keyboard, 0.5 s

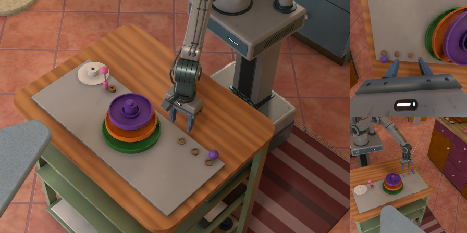R 60 1442 1152, -4 100 -6, -82 0 57, 53. Camera 1577, 2 77 63, 100 -3 0

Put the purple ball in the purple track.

> d96 f45 s34 i3 q5 l2
